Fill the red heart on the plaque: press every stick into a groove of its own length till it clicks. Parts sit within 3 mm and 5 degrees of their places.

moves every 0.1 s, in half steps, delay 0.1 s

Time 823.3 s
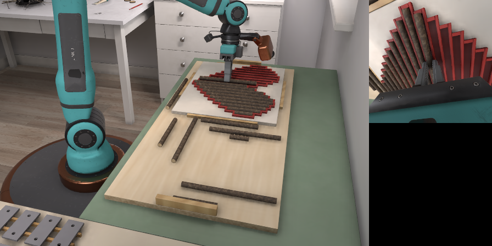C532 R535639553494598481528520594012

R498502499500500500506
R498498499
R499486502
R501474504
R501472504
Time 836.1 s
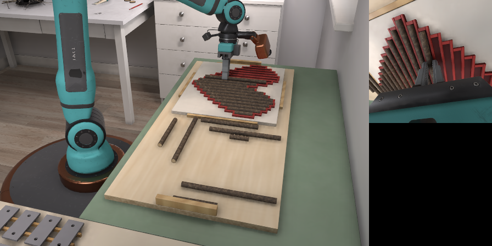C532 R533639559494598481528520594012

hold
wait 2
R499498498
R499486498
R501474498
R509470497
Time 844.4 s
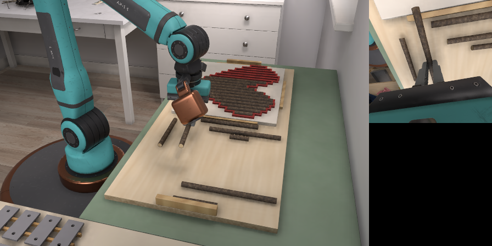C532 R501634476498600499598501483012

R565484626498440508500
R569492633498436508500
R571498634498434508500
R572498636498434508500
R570500636498434508500
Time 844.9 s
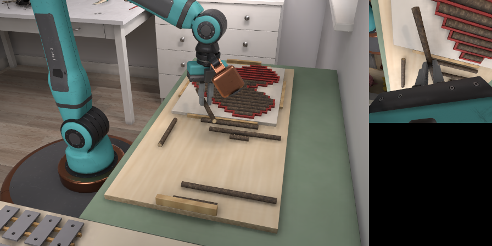C532 R515631502494600494596507527012

R570498636498434508500
R572500636498434508500
R572498636498434508500
R572500636498434508500
R572498636498436508500
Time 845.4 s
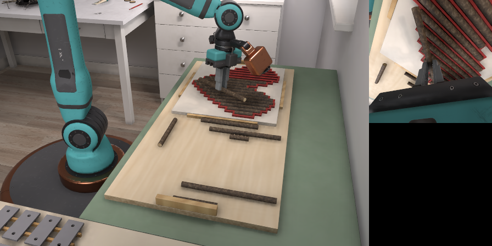C532 R529631527492599488575514565012

R572502636498436508500
R573504632498436508500
R567510624498438508500
R561514612498444506500
R548518590499456504500
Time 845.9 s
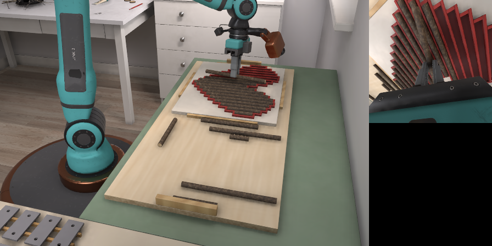C532 R543632552493598482542519589012

R536520567499468504500
R522518540499480502500
R510516522
R504510507
R499506502
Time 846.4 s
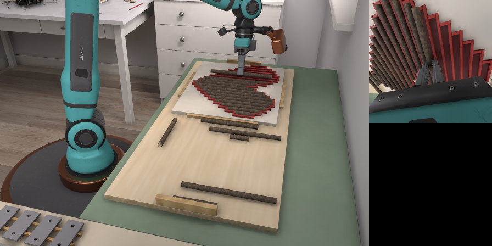C532 R548636560494598481528520594012

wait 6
R499498498
hold
hold
R499506498
R499512498
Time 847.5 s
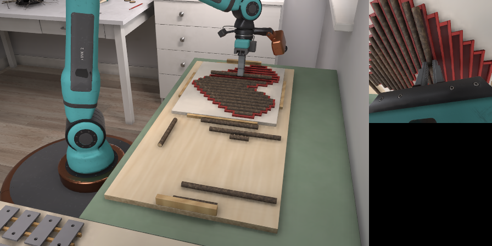C532 R548636560494598481528520594012

R499516498
R499512498
hold
R499502498500500500510
R499502498500500500506
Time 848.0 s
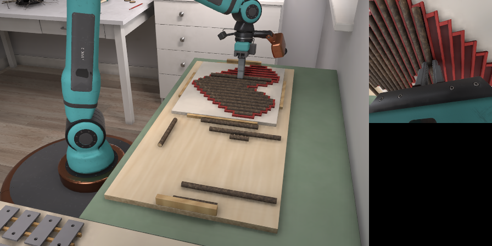C532 R548639560494598481528520594022

R500498500
R501486502
R501474504
R501472504
R499478504
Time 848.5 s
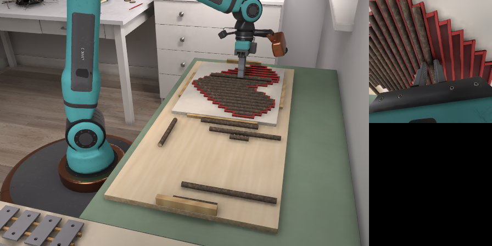C532 R548636560494598481528520594018

hold
R498494499500500500482
R499502498
R497510497
R497520495
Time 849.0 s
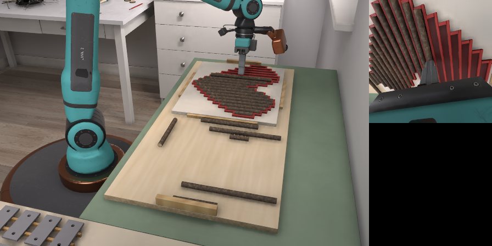C532 R548636561494598481528520594000

R495526494
R496526493
R496526493
hold
hold
hold
